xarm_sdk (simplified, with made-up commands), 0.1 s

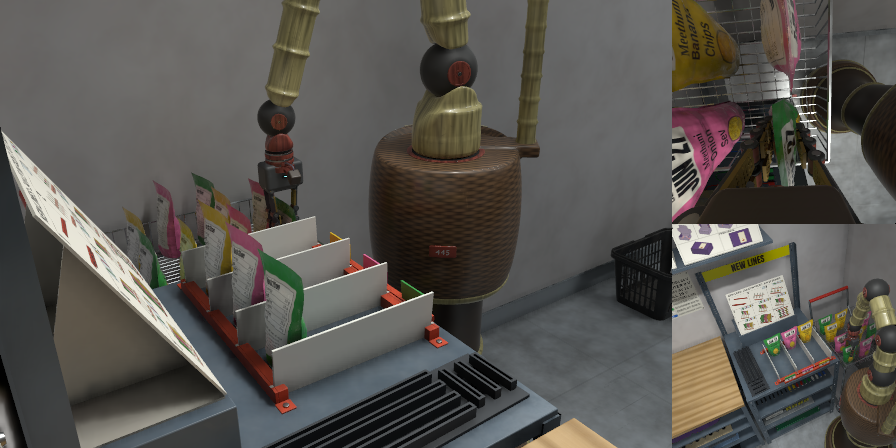R 185 -366 -13, 0 1 -100, -62 78 0, 29. Base. Camera 1493 -22 600, -90 -15 -40, -15 99 -3
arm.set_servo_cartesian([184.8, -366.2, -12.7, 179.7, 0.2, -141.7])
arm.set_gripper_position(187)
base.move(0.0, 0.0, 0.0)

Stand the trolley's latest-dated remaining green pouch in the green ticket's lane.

arm.set_servo_cartesian([185.4, -365.8, -11.4, 179.7, 0.2, -141.7])
arm.set_gripper_position(177)
base.move(-0.1, -0.1, 0.0)
